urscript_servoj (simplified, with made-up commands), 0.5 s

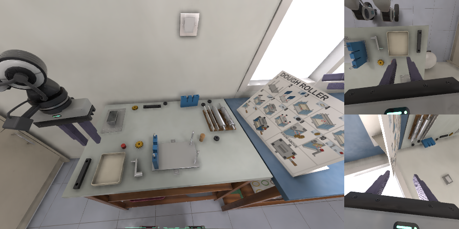R joints 81 85 -69 56 136 -69 150, 541 -599 310, 75 43 -49, -16 85 50, 78. L joints 117 67 -112 123 -80 87 65, 370 291 176, 0 0 -100, -20 98 0, 34. Torso joints 365. Base. Head 0 46. Camera 151 0 535, 70 0 -72, 0 -100 0
right: servoj([1.4184, 1.4789, -1.2047, 0.9801, 2.3655, -1.2077, 2.6249])
right: rq_move(100)
left: servoj([2.0485, 1.1723, -1.9578, 2.1427, -1.3880, 1.5209, 1.1323])
left: rq_move(187)
set_torso([0.365])
set_base([0.000, 0.000, 0.0000])
set_head([-0.0006, 0.8004])

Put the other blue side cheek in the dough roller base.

right: servoj([1.4165, 1.4967, -1.1980, 1.0465, 2.3494, -1.1809, 2.6010])
right: rq_move(21)
set_base([0.000, 0.000, -0.0001])
set_head([-0.0027, 0.8003])
